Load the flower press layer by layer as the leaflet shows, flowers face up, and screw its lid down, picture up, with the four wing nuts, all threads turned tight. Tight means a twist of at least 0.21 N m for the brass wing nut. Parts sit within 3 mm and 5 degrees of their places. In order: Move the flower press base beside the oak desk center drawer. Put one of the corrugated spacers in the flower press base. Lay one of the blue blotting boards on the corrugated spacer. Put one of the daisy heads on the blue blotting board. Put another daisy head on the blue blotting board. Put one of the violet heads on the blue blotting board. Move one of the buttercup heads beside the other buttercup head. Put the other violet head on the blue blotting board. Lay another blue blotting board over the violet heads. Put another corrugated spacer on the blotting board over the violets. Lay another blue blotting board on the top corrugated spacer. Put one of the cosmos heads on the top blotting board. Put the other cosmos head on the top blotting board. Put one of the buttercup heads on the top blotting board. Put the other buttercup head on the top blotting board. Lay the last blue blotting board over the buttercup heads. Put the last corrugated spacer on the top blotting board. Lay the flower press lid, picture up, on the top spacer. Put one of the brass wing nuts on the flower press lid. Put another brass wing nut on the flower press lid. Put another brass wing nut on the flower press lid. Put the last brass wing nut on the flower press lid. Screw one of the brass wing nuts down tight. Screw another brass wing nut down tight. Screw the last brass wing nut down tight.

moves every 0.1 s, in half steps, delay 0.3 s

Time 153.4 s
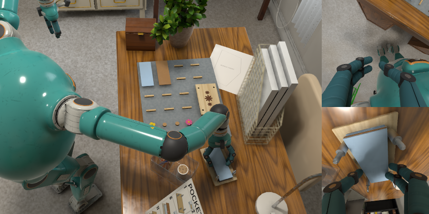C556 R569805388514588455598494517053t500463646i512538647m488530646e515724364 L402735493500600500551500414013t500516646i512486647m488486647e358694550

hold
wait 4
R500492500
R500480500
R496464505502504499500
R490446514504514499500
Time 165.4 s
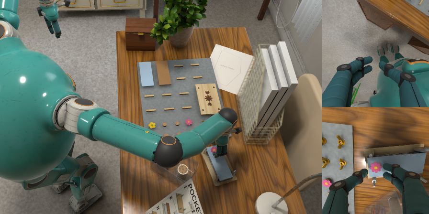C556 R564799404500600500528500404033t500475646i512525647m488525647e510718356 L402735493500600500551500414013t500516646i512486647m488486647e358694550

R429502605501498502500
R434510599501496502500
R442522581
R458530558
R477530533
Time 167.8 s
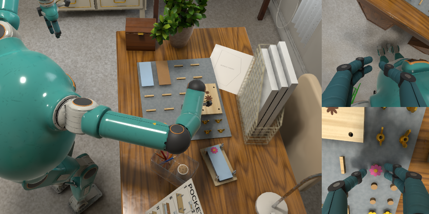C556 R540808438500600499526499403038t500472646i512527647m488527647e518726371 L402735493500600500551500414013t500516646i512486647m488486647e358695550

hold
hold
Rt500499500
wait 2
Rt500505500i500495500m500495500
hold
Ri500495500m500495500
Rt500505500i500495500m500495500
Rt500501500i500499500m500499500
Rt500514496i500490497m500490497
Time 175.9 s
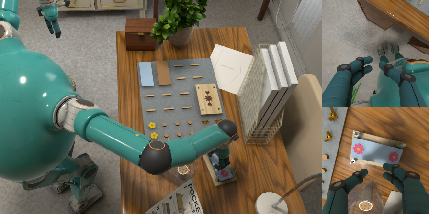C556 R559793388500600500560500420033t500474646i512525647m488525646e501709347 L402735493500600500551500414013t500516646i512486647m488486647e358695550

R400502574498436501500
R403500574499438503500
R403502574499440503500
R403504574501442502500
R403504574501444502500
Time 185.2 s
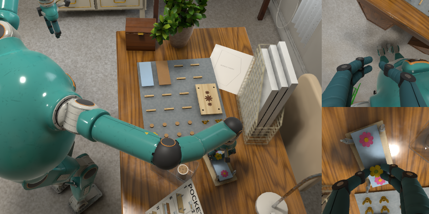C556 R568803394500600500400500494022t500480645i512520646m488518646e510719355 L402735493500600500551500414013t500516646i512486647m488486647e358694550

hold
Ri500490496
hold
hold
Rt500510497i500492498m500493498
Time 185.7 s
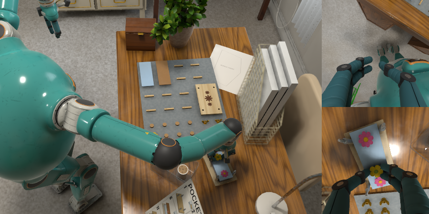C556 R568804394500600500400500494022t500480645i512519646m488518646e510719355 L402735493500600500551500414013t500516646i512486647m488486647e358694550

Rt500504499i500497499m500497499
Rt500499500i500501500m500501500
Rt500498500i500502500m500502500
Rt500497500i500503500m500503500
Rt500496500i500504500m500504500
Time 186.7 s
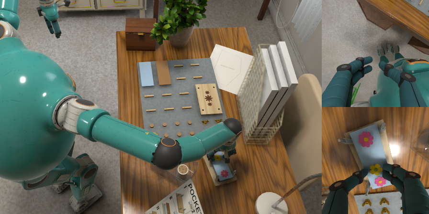C556 R568804394500600500400500494034t500474645i512525646m488524646e510719355 L402735493500600500551500414013t500516646i512486647m488486647e358694550

hold
R500498500
R500486500
R498472501500498500500
R490460514498482501500
R481454532498464501500
R471464549500446500500
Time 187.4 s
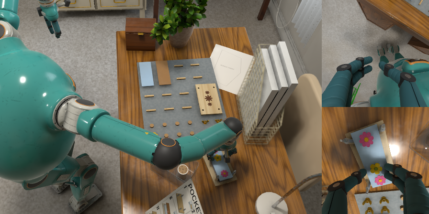C556 R568802394500600500400500494038t500471646i512527646m488527646e510719355 L402735493500600500551500414013t500516646i512486647m488486647e358694550

R463482559500432500500
R461496563500424500500
R462500561500424500500
R461500556500424500500
R462500551501424502500
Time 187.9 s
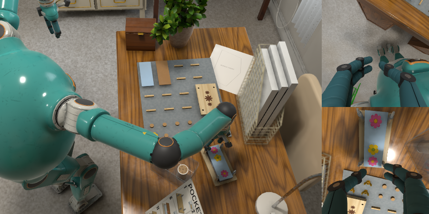C556 R561793405500600499413500451039t500471646i512527646m488527646e509716355 L402735493500600500551500414013t500516646i512486647m488486647e358694550

R460500544499424503500
R458502541498424501500
R454502539500424500500
R452500533500424500500
R449500525501424502500
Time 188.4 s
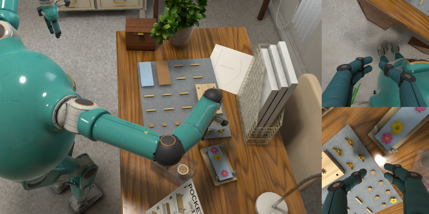C556 R551793419500600500467500406039t500471646i512527646m488527646e511718357 L402735493500600500551500414013t500516646i512486647m488486647e358694550

R448500519501422502500e497490499
R447500512500424500500
R444498507500426500500
R442502497498426501500
R443500491498424501500
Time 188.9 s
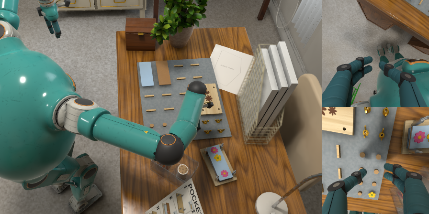C556 R537793426500600500538500408039t500471646i512527646m488527646e511718358 L402735493500600500551500414013t500516646i512486647m488486647e358694550

R442500487501424502500
R440500483501424502500
R436502478498422501500
R434506478498424501500
R433516481500428500500
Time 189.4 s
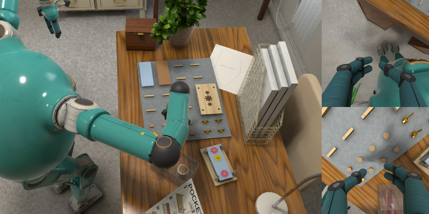C556 R521793424500600500589500455039t500471646i512527646m488527646e508714354 L402735493500600500551500414013t500516646i512486647m488486647e358694550

R435526487500432500500
R453530491498448501500
R473526497499468503500
R488516501501484502500
hold
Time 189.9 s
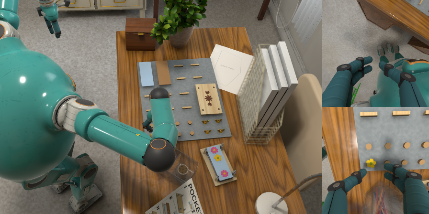C556 R505797420501600500599499515039t500471646i512527646m488527646e504710350 L402735493500600500551500414013t500516646i512486647m488486647e358694550

R500502500
hold
hold
hold
hold
R500514500498492501500
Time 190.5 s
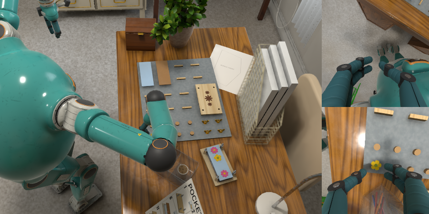C556 R501800419500600501595500530039t500471646i512527646m488527646e505711350 L402735493500600500551500414013t500516646i512486647m488486647e358694550

R501528502497484499500
R503536501499484498500
R502536499500488500500
R499528498
R500516500
R500508500
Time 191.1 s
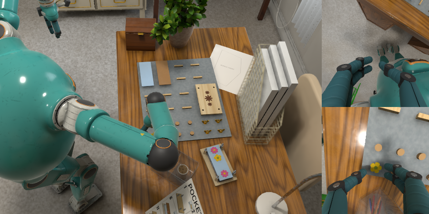C556 R502805419500600500592500538039t500471646i512527646m488527646e507715352 L402735493500600500551500414013t500516646i512486647m488486647e358694550

hold
R500500500
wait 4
Rt500505500i500496500m500496500
hold
Rt500505500i500496500m500496500
Rt500505500i500496500m500496500
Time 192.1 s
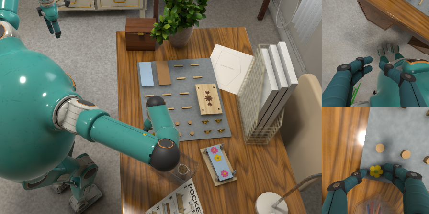C556 R502809419500600500591500541039t500471645i512527646m488527646e508717353 L402735493500600500551500414013t500516646i512486647m488486647e358694550

Rt500505500i500496500m500496500
Rt500504500i500496501m500496501
Rt500507498i500496499m500496499
Rt500515494i500490496m500490496
Rt500518492i500487495m500487495
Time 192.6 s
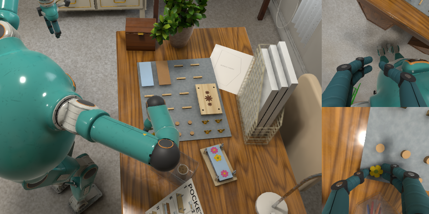C556 R502809419500600500591501541026t500478646i512521646m488522646e508717353 L402735493500600500551500414013t500516646i512486647m488486647e358694550

Rt500514494i500489496m500490496
Rt500515495i500489497m500489497
Ri500488497
Rt500515494i500488496
hold
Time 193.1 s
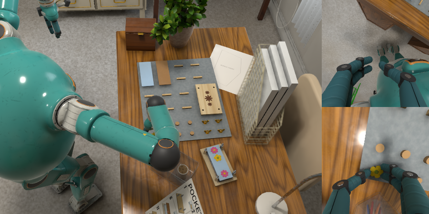C556 R502809419500600500591500541021t500481645i512520646m488519646e508717353 L402735493500600500551500414013t500516646i512486647m488486647e358694550

R500494500t500513495i500490497m500490497
R500482500t500511496m500491497
R503464501500506500500i500491497
R508442502500520500500t500510496m500492497
R525436505500542500500t500510497m500492498
R552446508500562500500t500509497i500492498
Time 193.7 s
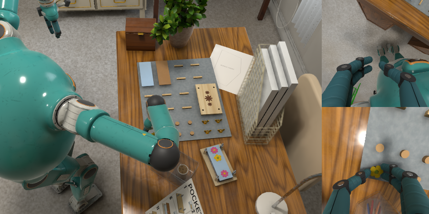C556 R502809419500600500591500541021t500481645i512520646m488520646e508716353 L402735493500600500551500414013t500516646i512486647m488486647e358694550

R571464512500574500500t500510497
R577482513500578500500
R574492512500578500500t500509497m500493498
R569498508500578500500i500493498m500494498
R567500505502578499500t500508497
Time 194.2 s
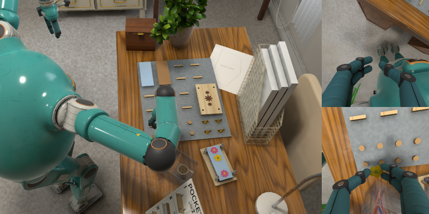C556 R510795421500600500600500506022t500481645i512520646m488519646e505711351 L402735493500600500551500414013t500516646i512486647m488486647e358694550

R566500501502576499500t500507497i500494498e510508515
R564500497499576498500t500507498m500495498e510504515
R563500493499578498500e509504513
R560500485500578500500t500509497i500493498m500494498e505510504
R560500481502578499500e504510502
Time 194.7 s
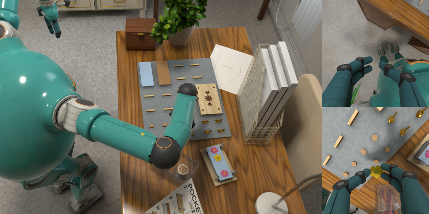C556 R531793423499600500573501432022t500480645i512520646m488520646e508715354 L402735493500600500551500414013t500516646i512486647m488486647e358694550

R555502474501576497500e501502502
R554498470499578498500
R549500461499578498500
R544500455501576497500
R542500449501578497500
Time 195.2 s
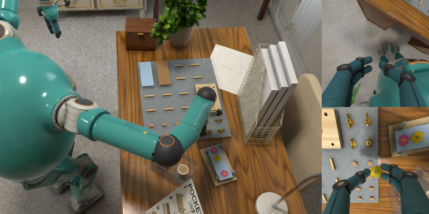C556 R547793419499600500509501400022t500480645i512520646m488519646e510716356 L402735493500600500551500414013t500516646i512486647m488486647e358694550

R538500442500578500500
R536500436500578500500
R536498432500578500500
R537500431499574498500
R538502428499570498500
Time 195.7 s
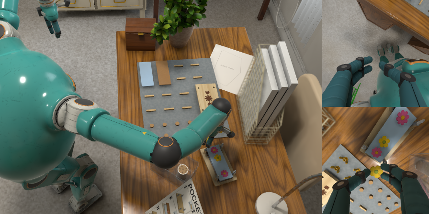C556 R559793407500600500440500420022t500480645i512520646m488519646e509716354 L402735493500600500551500414013t500516646i512486647m488486647e358694550

R533504438500558500500
R524508457500538500500
R514508478499522498500
R506504491
hold
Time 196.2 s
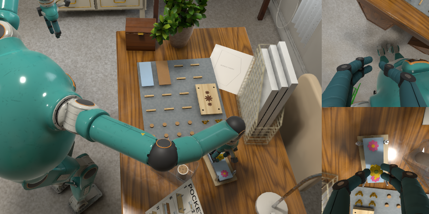C556 R569794389500600500404500474022t500480645i512520646m488519646e507714352 L402735493500600500551500414013t500516646i512486647m488486647e358694550

hold
hold
hold
R500500500501500502500
hold
hold
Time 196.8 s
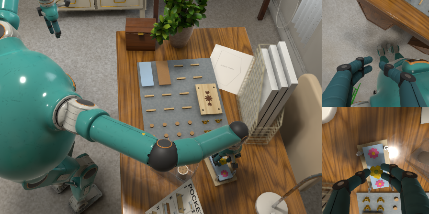C556 R571795386500600500401500483022t500480645i512520646m488519646e507715352 L402735493500600500551500414013t500516646i512486647m488486647e358694550

R499514503500498500500
R499528503
R501536502
R503534501
R500526500
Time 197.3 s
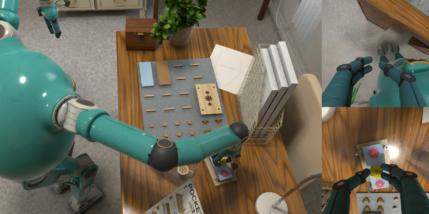C556 R571797386500600500402500482022t500480645i512520646m488519646e508716352 L402735493500600500551500414013t500516646i512486647m488486647e358694550

R500514500i500492497
R500506500
hold
hold
Rt500510496m500493498
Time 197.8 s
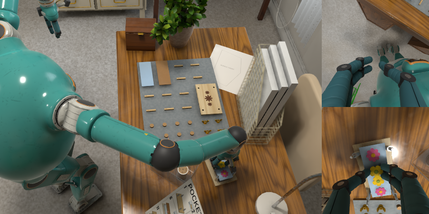C556 R571803386500600500402500482022t500480645i512519646m488519646e509718354 L402735493500600500551500414013t500516646i512486647m488486647e358694550

Ri500492497
hold
Rt500511496i500491497m500492498
Rt500512496i500490497m500491498
Rm500491497
hold
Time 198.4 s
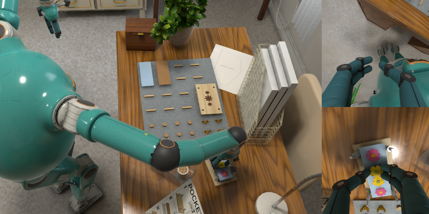C556 R571804386500600500402500482022t500481645i512519646m488519646e509718354 L402735493500600500551500414013t500516646i512486647m488486647e358694550

Rt500509497i500492498m500493498
Rt500503499i500497499m500498499
Rt500499500i500501500m500501500
Rt500498500i500502500m500502500
Rt500497500i500503500m500503500
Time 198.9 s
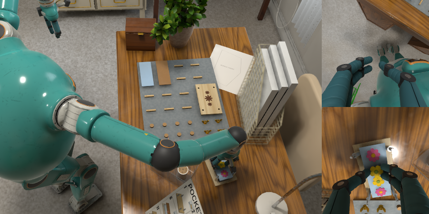C556 R571804386500600500402500482021t500481645i512519646m488519646e509718354 L402735493500600500551500414013t500516646i512486647m488486647e358694550

Rt500497500i500503500m500504500
Rt500497500m500503500
hold
Rt500498500i500501500
hold
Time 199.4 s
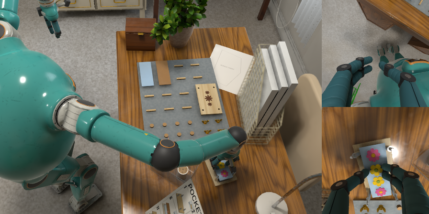C556 R571804386500600500402500482027t500477645i512522646m488522646e509718354 L402735493500600500551500414013t500516646i512486647m488486647e358694550

Ri500501500
R500490500
R500480500
R500466500
R498458501
R500462500
R500474500
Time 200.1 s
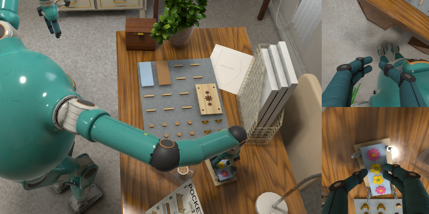C556 R571801386500600500402500482033t500474645i512525646m488524646e509718353 L402735493500600500551500414013t500516646i512486647m488486647e358694550

R500486500
hold
R500500500
hold
hold
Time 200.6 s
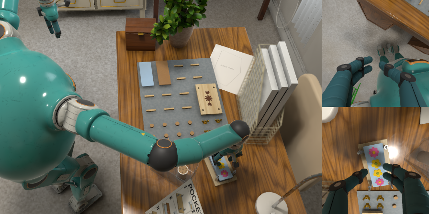C556 R571793386500600500402500482033t500474645i512525646m488524646e507715352 L402735493500600500551500414013t500516646i512486647m488486647e358694550

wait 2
R490500514t500491500i500509500m500509500
R480500531503500501500t500483500i500517500m500517500
R468500552504502499500
R456500570506502501500
R443500586508504504500t500497500m500504500
R436502598511504505500
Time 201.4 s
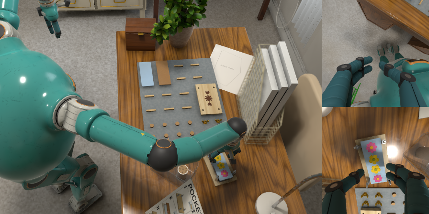C556 R568793390500600501402500483055t500463646i512535647m488535647e507714352 L402735493500600500551500414013t500516646i512486647m488486647e358694550

R434502601512504504500
R434500601512506504500
R432500603512506504500
R432500603512506504500e517510525
R432500603515506504500
